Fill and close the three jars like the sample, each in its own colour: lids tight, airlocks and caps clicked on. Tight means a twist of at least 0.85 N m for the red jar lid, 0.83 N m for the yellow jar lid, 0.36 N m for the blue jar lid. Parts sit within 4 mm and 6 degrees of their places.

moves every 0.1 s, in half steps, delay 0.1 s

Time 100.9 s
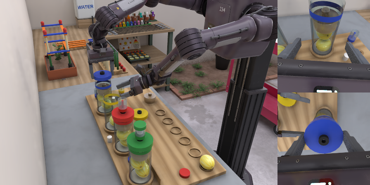C530 R456629512500600501407501463085e517543556 L471652514407538498498500600104e546569453

hold
hold
hold
R507500501
R510500501 L503500497
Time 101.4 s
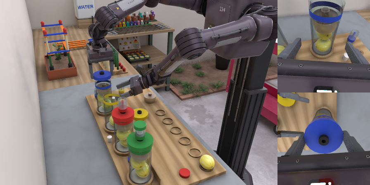C530 R456629513500600500407500463085e517543556 L471652514407538498498500600104e546569453

R508500503
L501498499
hold
hold
R503508506494500497500 L477508500
R501514507487500496500 L452518500
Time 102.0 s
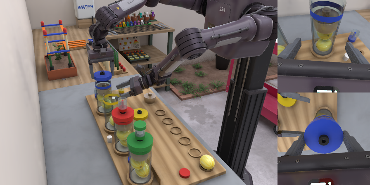C530 R456629513500600500407500463085e517543557 L471652513407538498498500600104e546569453

R501516507489500497500 L439526501
R504512504492500497500 L435526500
R507506501 L442522498
R508500497 L455516497500500500460
R509498494 L479508498500500500460
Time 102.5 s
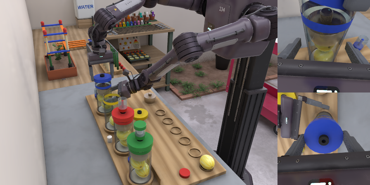C530 R456633514503600492407500463085e515545563 L455658513407538498497500600104e545575461

R507500496503500500500 L496500499500500500460e503516506
R507504499508500503500 L501498499500500500463e504514499
R506508500511500506500
R504514501510500504500 L503498500
R504516504506500503500
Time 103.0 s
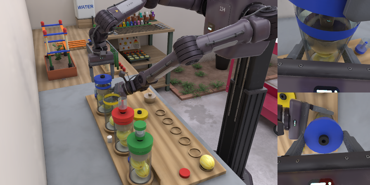C530 R456634513501600497407500463085e516545559 L451660513407538497497500600078e546578463

R506510503
R506508503501500501500
hold
hold
hold
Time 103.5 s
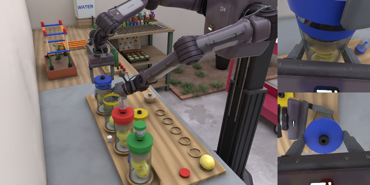C530 R456635513500600500407500463085e516546557 L451660513407538497497500600078e546578463

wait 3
L504498501
hold
hold
R506510503500524500500
R506510503500552500500
R506508503501580501500
R506508503500598500500
R506508503500606500500
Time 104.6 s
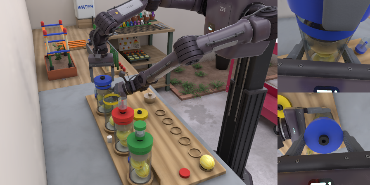C530 R456635513500600500400500498085e516549557 L451660513407538497497500600078e546578463

R506508503500608500500e504520487
R506508503500610500500e504510490
R506508503500610500500e504510490
R506508503500608500500e504510490
R506508503500608500500e506514489
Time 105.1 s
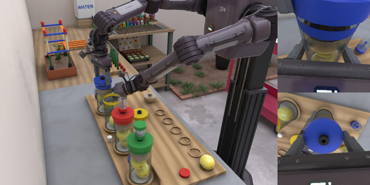C530 R456636513500600500445500584085e516551556 L451660513407538497497500600078e546578463

R506508503500608500500e504512490
R507506501500608500500e504508490
R506506503500608500500e506510489
R506506503500610500500e507510487
R507506501500610500500e504510490
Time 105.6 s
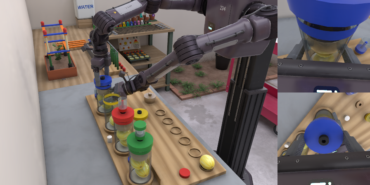C530 R456636513500600500542500591085e516551556 L451660513407538497497500600078e546578463

R507506501500608500500e506508489
R507506501500608500500e503510489
R507506501500608500500e506514486
R506506503500608500500e504510487
R506504500500608500500
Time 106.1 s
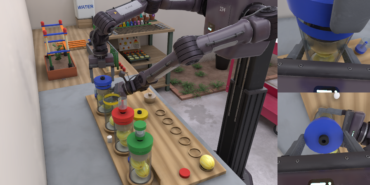C530 R456636513500600500599500511085e516551556 L451660513407538497497500600078e546578463

R506504500500610500500e504512484
R506504503500610500500e500506492
R506504503500608500500e500504492
R504504501500608500500
R504504501500608500500e501512487
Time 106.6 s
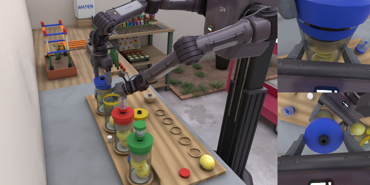C530 R456636513500600500561500421085e516551556 L451660513407538497497500600078e546578462

R506504503499606501500
R506504503499588501500
R504502501500566500500e503512483
R504502501500538500500
hold
